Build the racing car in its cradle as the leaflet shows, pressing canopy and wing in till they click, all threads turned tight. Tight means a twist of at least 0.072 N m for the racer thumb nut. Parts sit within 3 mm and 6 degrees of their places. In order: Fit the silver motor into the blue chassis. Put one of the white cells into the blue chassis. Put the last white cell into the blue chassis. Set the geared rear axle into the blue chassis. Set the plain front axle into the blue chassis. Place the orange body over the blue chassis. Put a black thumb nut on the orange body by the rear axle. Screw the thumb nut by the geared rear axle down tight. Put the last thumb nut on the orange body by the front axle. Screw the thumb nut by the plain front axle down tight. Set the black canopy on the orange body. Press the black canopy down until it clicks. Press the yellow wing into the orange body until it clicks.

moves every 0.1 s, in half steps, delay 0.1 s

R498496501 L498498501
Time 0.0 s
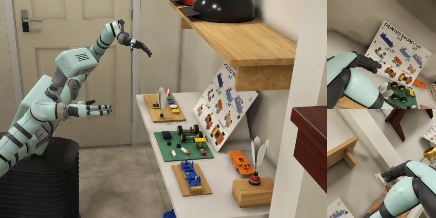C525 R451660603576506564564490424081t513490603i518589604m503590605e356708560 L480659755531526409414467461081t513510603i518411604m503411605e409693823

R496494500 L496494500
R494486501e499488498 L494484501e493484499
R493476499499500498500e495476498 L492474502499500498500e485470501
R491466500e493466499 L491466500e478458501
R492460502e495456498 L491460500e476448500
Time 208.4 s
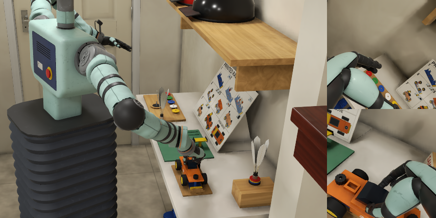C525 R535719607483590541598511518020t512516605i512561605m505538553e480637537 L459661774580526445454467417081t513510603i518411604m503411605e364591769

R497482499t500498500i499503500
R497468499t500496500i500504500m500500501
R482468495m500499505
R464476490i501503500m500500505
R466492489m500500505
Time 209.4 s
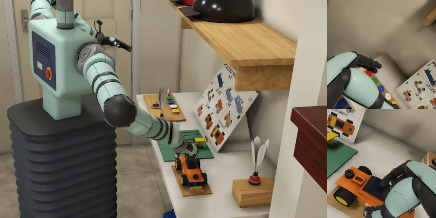C525 R528714605483590541598510518027t512512605i513566605m505537562e474633534 L459661774580526445454467417081t513510603i518411604m503411605e364590769

R497514499i500501501
R497516499
Ri499502501
hold
hold
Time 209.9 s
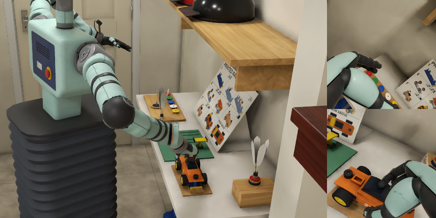C525 R528715605484590541598509518027t512512605i514565605m505537562e473635534 L459661774580526445454467417081t513510603i518411604m503411605e364590769

R500500509t500495500i498509501
R503488521t500489500i498517500
R517482545500500500500t500486500i499523498
R527480567i500512499
R529486581500500496500i501502500
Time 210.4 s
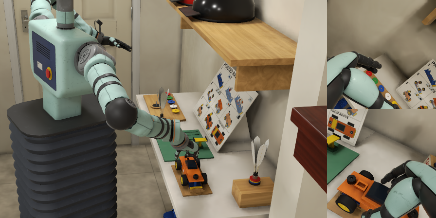C525 R530713610484590541598509518044t512502605i511581605m505537562e475637535 L459661774580526446454467417081t513510603i518411604m503411605e364591769

R532492587i501496501
R533494588502500495500
R533494588501500493500i500498500
R533496588501500493500i500499500
R532498587502500495500
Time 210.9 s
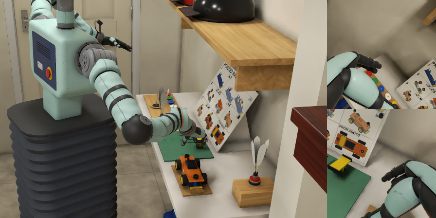C525 R539712633488590541598505518050t512497605i512582605m505537562e487655547 L459661774580526446455467417081t513510603i518411604m503411605e364591769

R529500579502500495500
R525504568500500496500
R517510545500500496500
R507514525
R502508510
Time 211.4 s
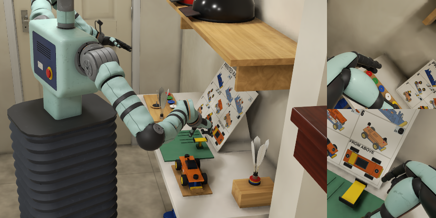C525 R547713653491591541598501518050t512497605i512581605m505537562e495669563 L460661774580526445455466417081t513510603i518411604m503411605e364591769

hold
hold
hold
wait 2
R499504516
R498512534
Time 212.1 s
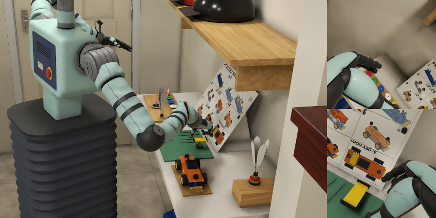C525 R547715655492591542598500518050t512497605i512581605m505537562e495670565 L459661774580526445454467417081t513510603i518411604m503411605e364591769

R499524540500498500500
R500530538
R500526524
R499520507
R497514499
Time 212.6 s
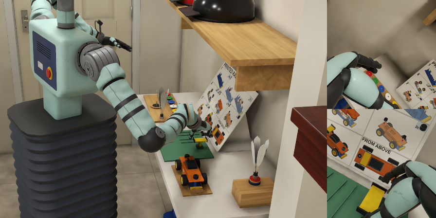C525 R548722664491591541598501519050t512497605i512581605m505537562e496677574 L460661774580526445455466418081t513510603i518411604m503411605e364591769

R499506498
hold
R499498498
hold
hold
hold
